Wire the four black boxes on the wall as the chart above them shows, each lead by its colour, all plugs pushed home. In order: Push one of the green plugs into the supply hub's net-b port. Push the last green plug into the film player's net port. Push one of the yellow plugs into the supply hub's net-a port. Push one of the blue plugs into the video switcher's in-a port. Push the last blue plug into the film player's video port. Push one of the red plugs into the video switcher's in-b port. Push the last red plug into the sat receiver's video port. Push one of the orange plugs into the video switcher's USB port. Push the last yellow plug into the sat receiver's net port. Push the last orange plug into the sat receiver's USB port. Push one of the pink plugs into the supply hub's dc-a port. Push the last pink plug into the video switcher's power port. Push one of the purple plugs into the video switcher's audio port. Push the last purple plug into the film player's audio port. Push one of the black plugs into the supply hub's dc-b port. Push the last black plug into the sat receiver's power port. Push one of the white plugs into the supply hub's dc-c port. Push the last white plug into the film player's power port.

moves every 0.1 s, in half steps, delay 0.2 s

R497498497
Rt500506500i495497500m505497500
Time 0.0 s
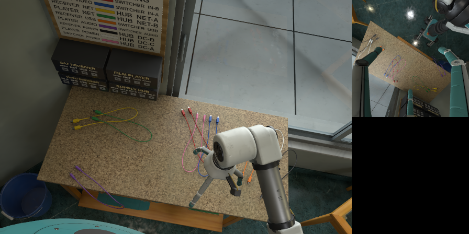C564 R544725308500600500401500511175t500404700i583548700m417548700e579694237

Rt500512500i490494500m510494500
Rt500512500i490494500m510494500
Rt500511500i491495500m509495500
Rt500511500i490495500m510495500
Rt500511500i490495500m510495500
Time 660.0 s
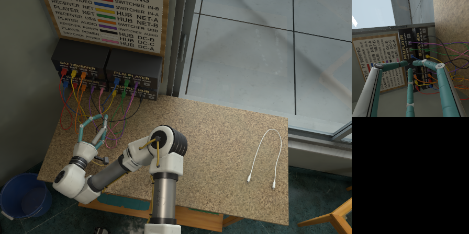C564 R450766378527523594437577499017t500485700i513507699m487507699e510710330

B502488500
B503476500
B504465500
B505455500
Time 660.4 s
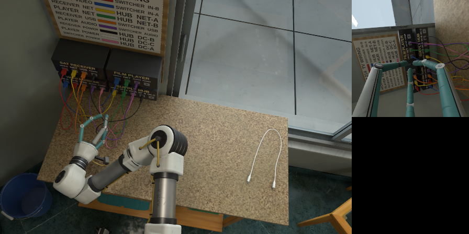C564 R452766378527523593437578499017t500485700i513507699m487507699e512710330

B507447500
B507441500
B508437500
B508435500
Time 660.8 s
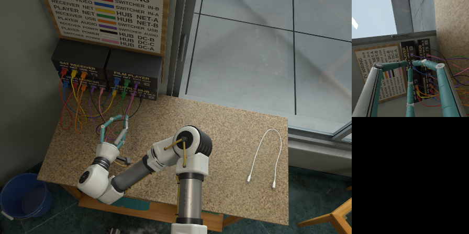C564 R474766378527523593437577499017t500485700i513507699m487507699e532709330

B508435500
B508436500
B508439500
B507445500
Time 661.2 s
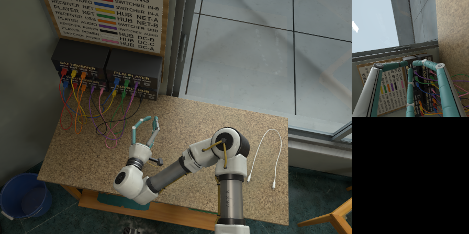C564 R503766377527523593436577499017t500485700i513507699m487507699e559710330

B505452500
B504461500
B504472500
B503483499
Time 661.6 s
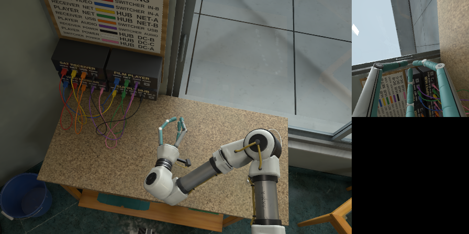C564 R527766377527523593436577499017t500485700i513507699m487507699e583710330

hold
hold
hold
hold
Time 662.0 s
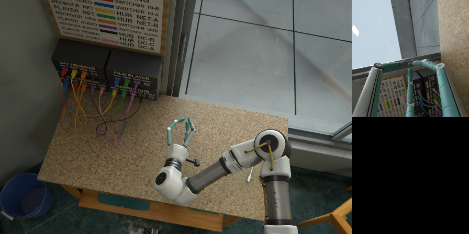C564 R532766377527523593436577499017t500485700i513507699m487507699e590710330

hold
hold
hold
hold
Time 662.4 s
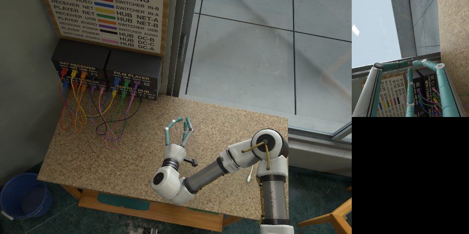C564 R531766377527523593437577499017t500485700i513507699m487507699e590710330

hold
hold
R503500497494502500500
R510502495487506502500
R522506493476510505500e529482494
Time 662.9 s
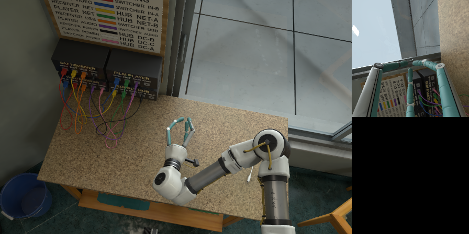C564 R532766377527523593437577499017t500485700i513507699m487507699e592710330

R531508493468514509500e535464491
R535510491462516509500e533440487
R538510491459518509500e532426483
R538512491459518509500e524422479
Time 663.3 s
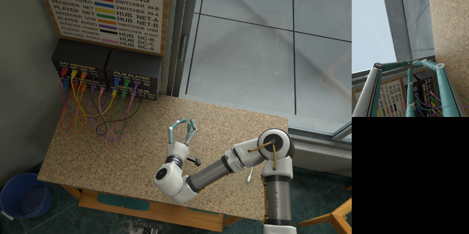C564 R536768377531535588434575493017t500485700i513507699m487507699e595707329

R541512491458520510500e526420475
R539514492458520510500e536446478
R541514494457520509500e545474484
R542514495457520509500
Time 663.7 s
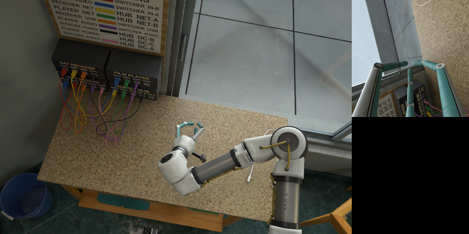C564 R544772375537556574429569483017t500485700i513507699m487507699e600694326

R542514495458518510500
R542516495458518510500
R542516495458518510500
R544518497459520509500
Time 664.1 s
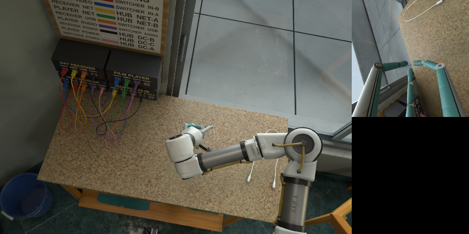C564 R552777372541575551423559475017t500485700i513507699m487507699e607691323

R542518495461522508500
R542522495468526506500
R541524494475530504500
R539530492483536501500
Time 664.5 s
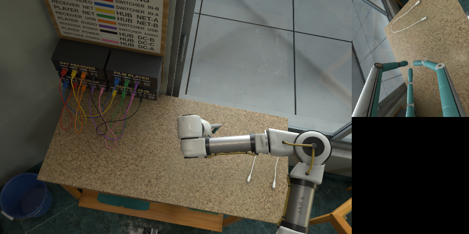C564 R560781370541587526417548471017t500485700i513507699m487507699e614694322

R539532492489542498500e497520506
R539532492493546496500
R539534492494546495500
R539534492494546495500
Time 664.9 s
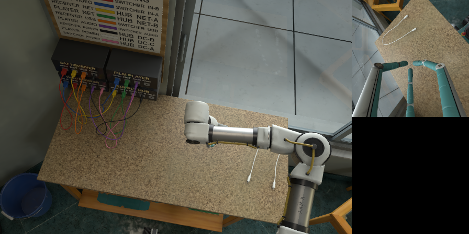C564 R568786368543590506412544483017t500485700i513507699m487507699e615698323

R541534491494546495500
R539534492494546495500
R541536491495546493500
R542534492495544493500
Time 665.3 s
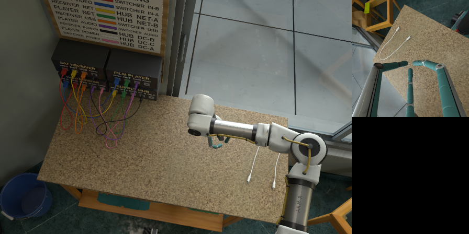C564 R575793366545589489411546507017t500485700i513507699m487507699e615702324

R542536492494544495500
R542534492494546495500e508528500
R542534492494546495500e508530500
R542534492495546493500e508530500
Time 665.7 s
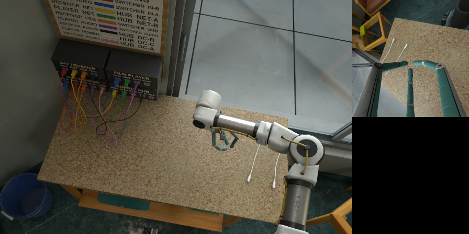C564 R583799364543586474418550529017t500485700i513507699m487507699e616708324

R543534491495546493500e511534499
R545536489494546495500e513532498
R543534491494546495500
R543536491494546495500
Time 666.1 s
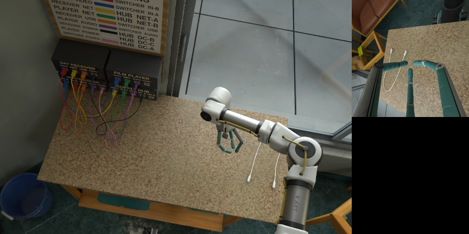C564 R590806362537584459431554549017t500485700i513507699m487507699e618713324

R543532491494544495500
R545534489494544495500
R545534489495546493500
R546536488495546493500
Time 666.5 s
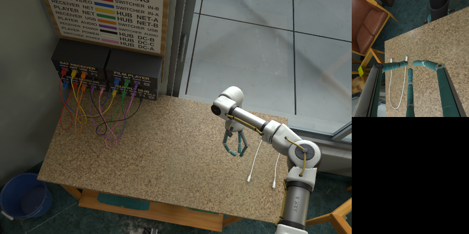C564 R598812360526581447449558564017t500485700i513507699m487507699e620719324

R545534489495546493500
R546534488494546495500e508532494
R546534488494546495500
R546534488496546496500
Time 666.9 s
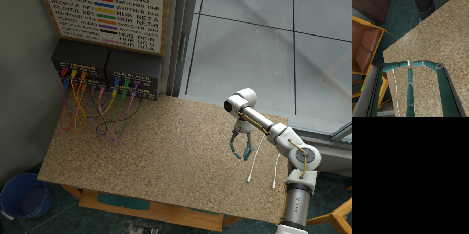C564 R605818358513578439471562573017t500485700i513507699m487507699e624725322

R546534488497544494500
R547534486495544493500
R546534485495546493500
R543534485494546495500
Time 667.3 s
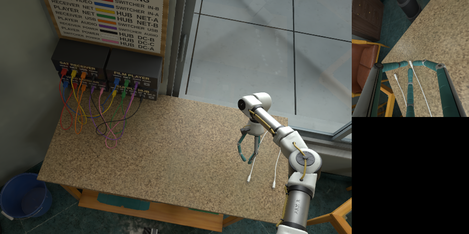C564 R613825357497576435494565576017t500485700i513507699m487507699e626730320

R542536487494544495500
R536542487496536496500
R529544489498528496500
R515542492500518497500
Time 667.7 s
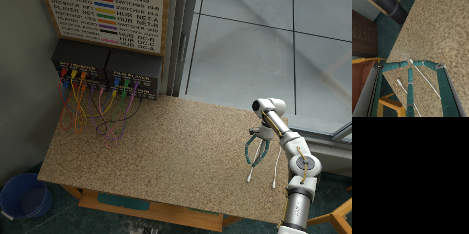C564 R620831355481574435517567572017t500485700i513507699m487507699e628737318

R507534493500510497500
R498522493
hold
hold
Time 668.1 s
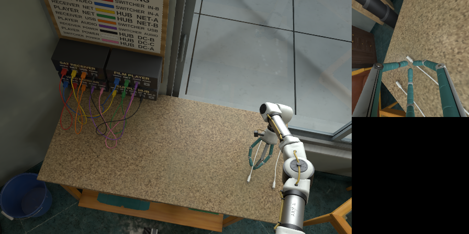C564 R624839354474573437528568568017t500485700i513507699m487507699e625745318

R497496494500500500500
hold
hold
R497494494
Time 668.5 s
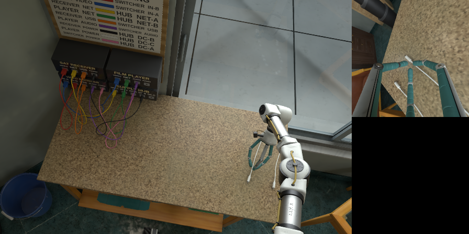C564 R624841354474573437528568568017t500485700i513507699m487507699e623746318

hold
hold
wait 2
R494500486
R492506479497500500500
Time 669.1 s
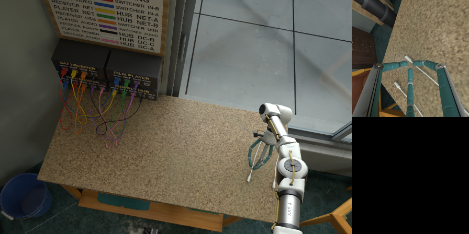C564 R624841354473573437528568567017t500485700i513507699m487507699e622747319

R490516466496502502500
R487522461496502502500
R488526462
R490526469497502500500
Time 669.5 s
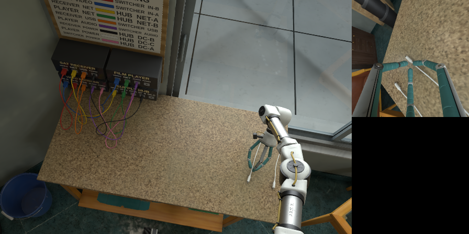C564 R623842352473572436528569566017t500485700i513507699m487507699e625747317

R490524478
R491522486
R492516490
R495510493
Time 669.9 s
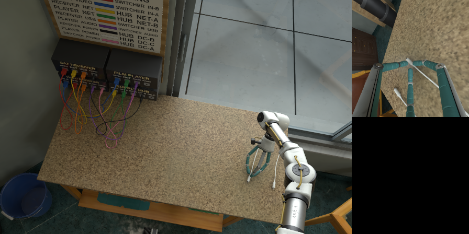C564 R622847347472571435529571565017t500485700i513507699m487507699e629749315

R497504494
hold
Ri500502501
Rm499503501
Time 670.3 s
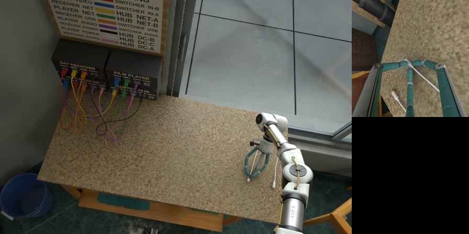C564 R621850346472571435529571565016t500485700i513506699m488506699e627750315

Ri500503501
Rt500502500i487494497m513494497
Ri482492495m518492495
hold
R497496494i487498496m513497496
Rm512499497
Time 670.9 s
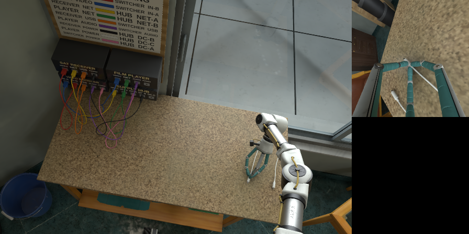C564 R621851346472571435529571565006t500487700i507502698m493502698e627751315

hold
Rt500501499
Rm513498496
Ri488499496
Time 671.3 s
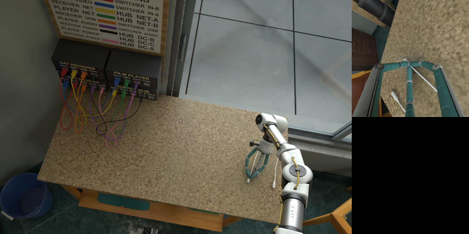C564 R621851346472571435529571565005t500487700i507501698m493501699e627751315

hold
hold
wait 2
R498494493
hold
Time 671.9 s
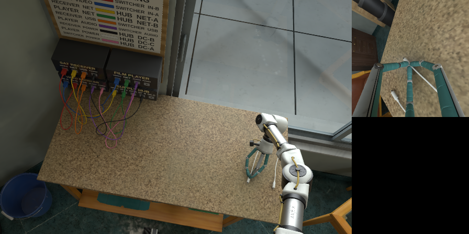C564 R621851346472571435529571565005t500487699i507501698m493501699e627751315

hold
R498496496
R498496496
hold
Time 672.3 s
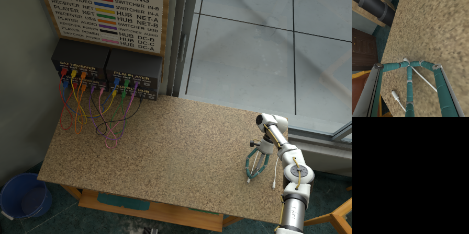C564 R622850346472571435529571565005t500487699i507501698m493501699e628750314

hold
R497492494
R497486494
R497474494
R495462493e522470496
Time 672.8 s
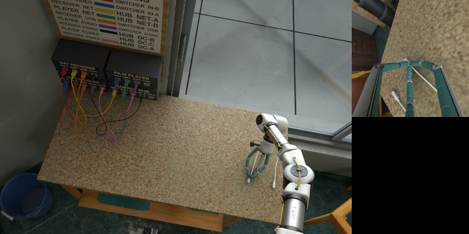C564 R622850346472571435529571565005t500487699i507501698m493501699e629750314

R495450493
R494444492
R495450493
R495460493
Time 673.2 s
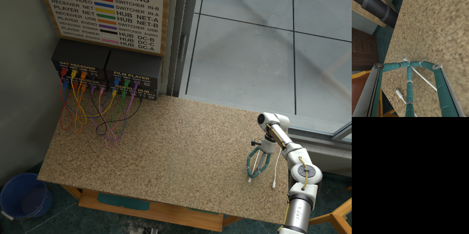C564 R622845345472571435529571565005t500487699i507501698m493501699e634745313

R497476494
hold
hold
hold
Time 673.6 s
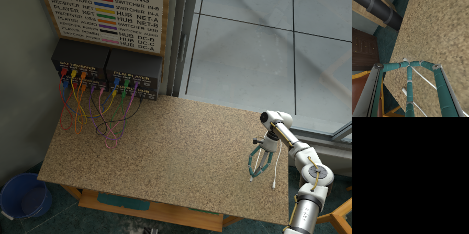C564 R621838344472571435529570565005t500487699i507501698m493501699e639739311

hold
hold
hold
R497498500
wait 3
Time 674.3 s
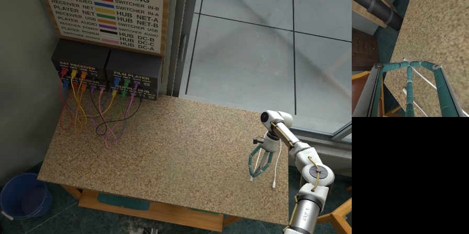C564 R621838344472571435529571565005t500487699i507501698m493501699e639739311

hold
R490490496501492501500
R481482497504486501500
R469472496504474501500
R460464496506468503500e494472513
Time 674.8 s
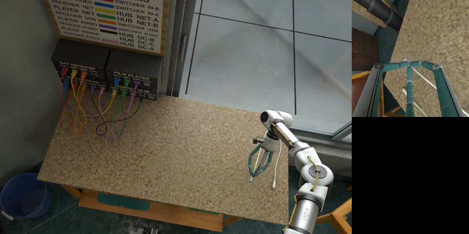C564 R621838345472571435528571565005t500487699i507501698m493501699e639739311

R450458495506460503500
R446454497509458502500
R446454494509456502500
R447454495509456502500
